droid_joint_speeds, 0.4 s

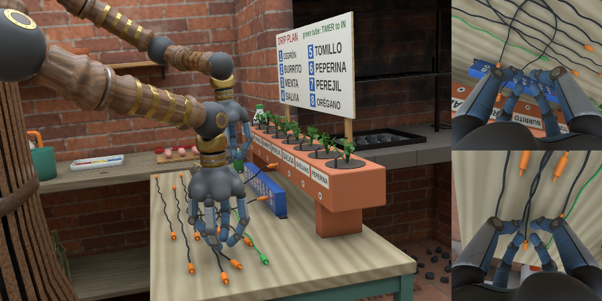R joints 79 55 -121 97 48 -69 61, 513 -387 42, 0 0 -100, 91 -42 0, 26, tips 0 -22 179, 23 0 179, 0 23 179, -23 0 179. L joints 22 57 -98 89 53 -83 51, 618 -34 160, 5 2 -100, -93 35 -4, 26, tips 0 22 179, 23 0 179, -1 -23 179, -23 0 179. Torso joints 643. Base. Camera 402 -1271 434, 15 97 -20, 98 -17 -9

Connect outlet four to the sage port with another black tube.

[0.00, 0.00, 0.00, 0.00, 0.00, 0.00, 0.00, 0.87, 0.000, 0.000, 0.000, 0.000, 0.000, 0.000, 0.000, 0.000, 0.000, 0.000, 0.000, 0.000, 0.25, -0.17, 0.03, 0.08, -0.14, -0.11, 0.66, 0.87, 0.000, 0.000, 0.000, 0.000, 0.000, 0.000, 0.000, 0.000, 0.000, 0.000, 0.000, 0.000, 0.001, 0.000, 0.000, 0.000]
